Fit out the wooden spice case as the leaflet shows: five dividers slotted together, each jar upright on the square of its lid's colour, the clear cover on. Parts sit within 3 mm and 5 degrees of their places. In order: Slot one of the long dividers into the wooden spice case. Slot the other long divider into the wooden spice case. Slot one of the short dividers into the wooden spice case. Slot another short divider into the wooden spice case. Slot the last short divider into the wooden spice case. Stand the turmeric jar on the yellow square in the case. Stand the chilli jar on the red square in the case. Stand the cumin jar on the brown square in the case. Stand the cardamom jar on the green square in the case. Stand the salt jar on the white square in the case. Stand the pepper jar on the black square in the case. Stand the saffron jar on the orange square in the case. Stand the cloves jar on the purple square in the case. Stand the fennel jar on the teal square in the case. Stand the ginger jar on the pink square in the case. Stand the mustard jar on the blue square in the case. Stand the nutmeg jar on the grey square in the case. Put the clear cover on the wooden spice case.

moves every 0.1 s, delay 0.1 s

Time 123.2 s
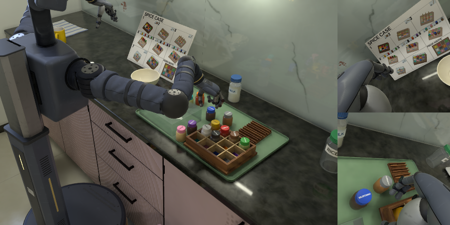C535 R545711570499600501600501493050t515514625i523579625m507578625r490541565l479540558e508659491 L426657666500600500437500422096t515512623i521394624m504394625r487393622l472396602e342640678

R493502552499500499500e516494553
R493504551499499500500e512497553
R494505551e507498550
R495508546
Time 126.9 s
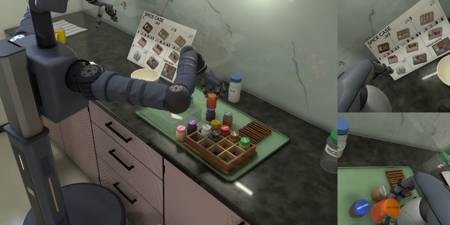C535 R549702568500600500600500493028t515525624i524567626m506568625r490542556l478541551e509657493 L426657666500600500437500422096t515512623i521394624m504394625r487393622l472396602e342641678

R511496449
R510497449
R510498450
R510500450500501500500e472514471
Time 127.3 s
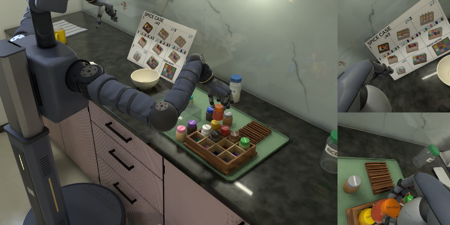C535 R553700545500600500600500493028t515525624i524567626m506568625r490542556l478541551e498662475 L426657666500600500437500422096t515512623i521394624m504394625r487393622l472396602e342641678

R510502450
R509504456
R507507465
R504514479
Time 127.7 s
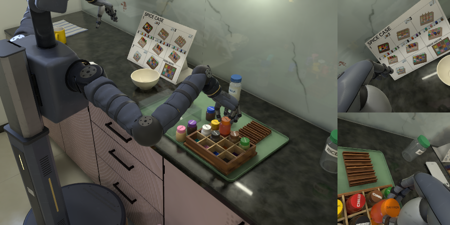C535 R558702525499600500600501492028t515525624i524567626m506568625r490542556l478541551e486667464 L426657665500600500437500422096t515512623i521394624m504394625r487393622l472396602e342641678

R502521492
R501521498
R500517499
R499509500
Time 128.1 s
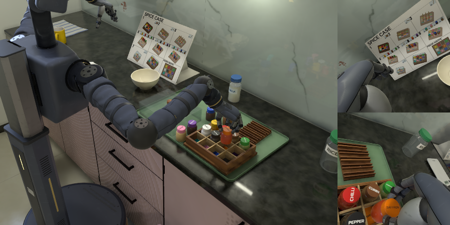C535 R558710521499600500600501492028t515525624i524567626m506568625r490542556l478541551e482668461 L426657666500600500437500422096t515512623i521394624m504394625r487393622l472396602e342641678

R499502500500500499500
hold
hold
R500503501501500501500
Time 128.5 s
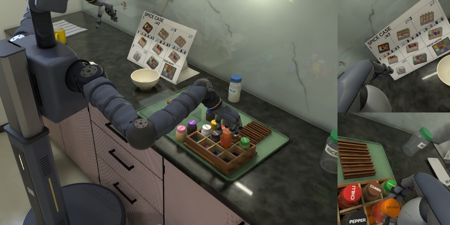C535 R558712521500600500600500492028t515525624i524567626m506568625r490542556l478541551e481668460 L426657666500600500437500422096t515512623i521394624m504394625r487393622l472396602e342641678

R500506501
R500511501e500502500
R500515501e500502500
R500516500e500501500
